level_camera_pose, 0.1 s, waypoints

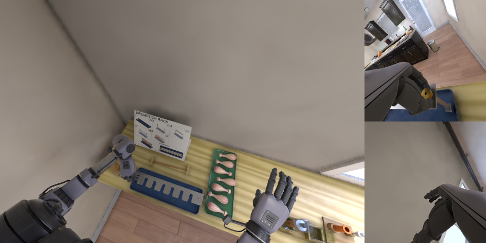R 296 524 78, 53 45 71, 25 -89 38, 96, tips 15 -12 123, 26 105 124, 5 106 125, -16 106 122, -40 102 103. L -306 848 182, 0 100 -1, -13 1 99, 20, tips 15 -29 124, 22 -63 125, 5 -64 125, -12 -43 55, -28 -40 51. Base. Camera 1043, 0 84 54, 100 0 0
R574631270553545571525411538096t500500500i500500500m500500500r500500500l500500500 L424712296500600499487501599020t500500500i500500500m500500500r500500500l500500500 B500500500

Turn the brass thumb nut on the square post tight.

L424712295500600499483501599020t499500500i500499500m500499500r500501501l500501500
